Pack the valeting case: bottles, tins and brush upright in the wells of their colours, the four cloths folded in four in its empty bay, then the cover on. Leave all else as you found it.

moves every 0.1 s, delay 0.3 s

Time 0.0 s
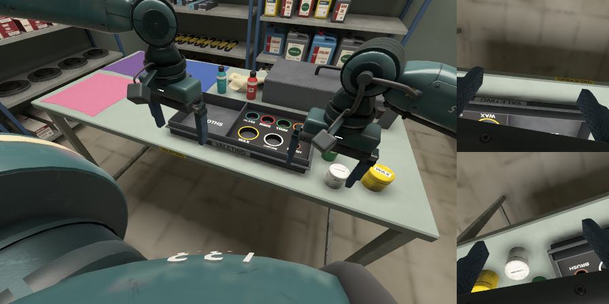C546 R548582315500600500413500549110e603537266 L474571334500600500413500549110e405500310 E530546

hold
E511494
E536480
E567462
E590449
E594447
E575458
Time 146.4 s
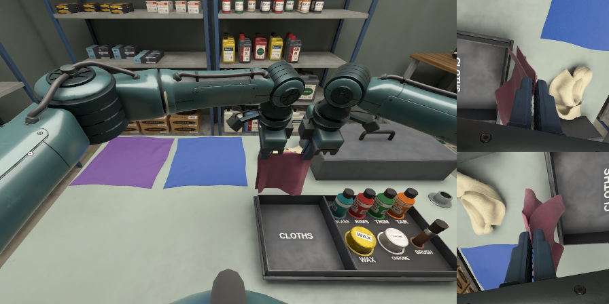C540 R557587350500597525501525403004e615543288 L528585350500597525499475597005e460531309 E500540

R504524489 L504525489
R502520485 L501520484
R500517481 L500516482
R500515480 L500515480
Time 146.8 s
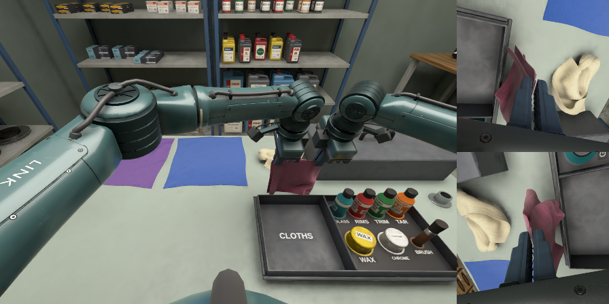C540 R564597350500597526501526403004e618547283 L535595350500596526499474596005e466536308 E500540

R500515480 L500516480499501500500
R500515480 L500516480e497504501
R500516480 L500515480e498503501
R500515480 L500515479e498502501
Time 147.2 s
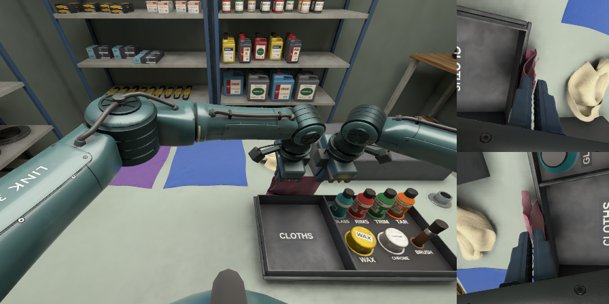C540 R564604342500597526501526403004e622549278 L536602342500596527499473596005e463539309 E500540

R500515480e503503493 L500515479e499505500
R500515480e506500490 L500515480
R500515480 L500515480
R500515480 L501515479
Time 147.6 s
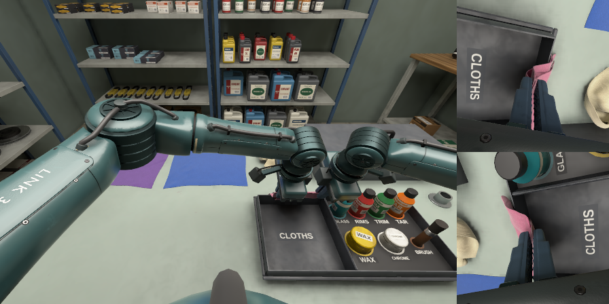C540 R564610333500597526501526403004e624551274 L536609333500597526499474597005e463540309 E500540

R500516480 L501515479500500499500
R500515480 L500515480
R500515480 L500516480
R500515480 L500515480
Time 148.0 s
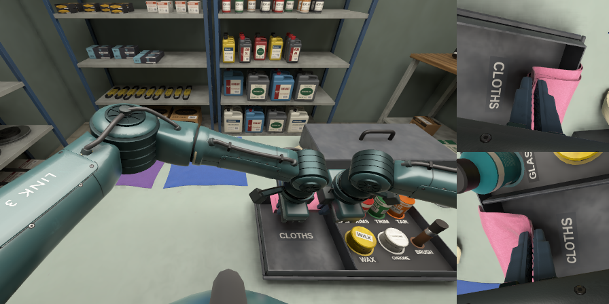C540 R564617324500597526501526403004e627552270 L536615324500597526499474597005e463543309 E500540

R500515480 L500515480
R500515480 L500515480
R500515480 L501515480
R500515481 L500514481
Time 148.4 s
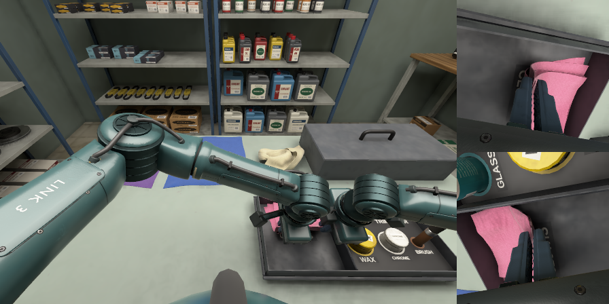C540 R564624316500597526501526403004e628554265 L536622316500596526499474596005e465547308 E500540

R500512485 L500511484
R500508489 L500508489
R500504494 L500504494
hold
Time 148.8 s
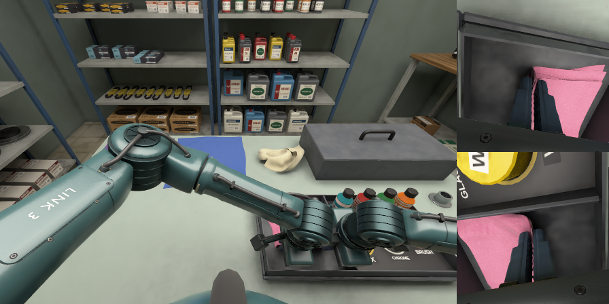C540 R564630307500597526501526403004e629555262 L536628307500596526499474596005e467551307 E500540

hold
L500501500
R500500501500500501510 L500501500500500500510
R500500500500500501508 L500501500500500500507
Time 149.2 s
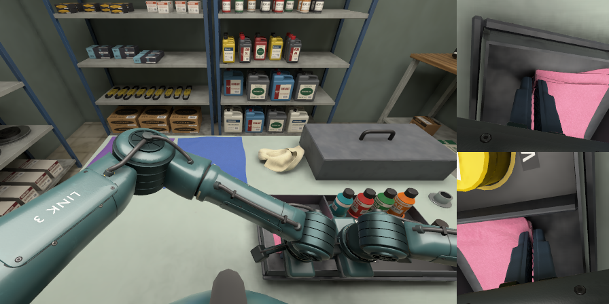C540 R564632305500597526501526403004e629556261 L536630305500596527499473596005e467552307 E500540

hold
R500500500
hold
hold
R500500500500500500508 L500500500500500500508
